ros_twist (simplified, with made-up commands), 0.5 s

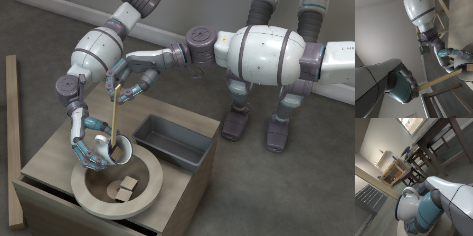R 724 -382 494, 11 96 -27, 99 -13 -7, 74, tips 22 10 153, 30 106 155, 6 104 155. L 721 -348 722, 90 -27 -34, 27 96 -4, 0, tips 23 -47 153, 30 -68 155, 6 -66 153. Camera 1464 14 1483, -68 -18 -71, -31 95 5

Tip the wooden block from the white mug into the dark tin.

right_twist: {linear: {x: -0.001, y: 0.000, z: 0.002}, angular: {x: 0.01, y: 0.00, z: 0.00}}
right_gripper: {position: 0.060}
right_thumb: {thumb_x: 0.000, thumb_y: 0.000, thumb_z: 0.000}
right_index: {index_x: 0.000, index_y: 0.000, index_z: 0.000}
right_middle: {middle_x: 0.000, middle_y: 0.000, middle_z: 0.000}
left_twist: {linear: {x: 0.000, y: 0.009, z: 0.013}, angular: {x: 0.00, y: 0.00, z: 0.00}}
left_gripper: {position: 0.000}
left_thumb: {thumb_x: 0.000, thumb_y: 0.000, thumb_z: 0.000}
left_index: {index_x: 0.000, index_y: 0.000, index_z: 0.000}
left_middle: {middle_x: 0.000, middle_y: 0.000, middle_z: 0.000}
